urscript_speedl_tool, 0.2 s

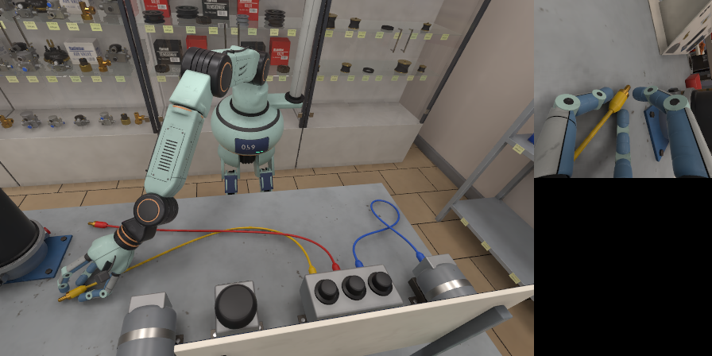R -387 605 256, -68 56 -48, -73 -40 56, 30, tips 0 -23 147, 20 12 147, -19 11 146. Base. Camera 1480, 5 68 73, 100 -7 0

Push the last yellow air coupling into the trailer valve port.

speedl(in_tool([-0.013, -0.010, 0.026, 0.02, 0.05, -0.01]), a=5)
rq_move(202)
set_thumb([0.000, 0.000, 0.000])
set_index([0.000, 0.000, 0.000])
set_middle([0.000, 0.000, 0.000])
set_base([0.000, 0.000, 0.00])
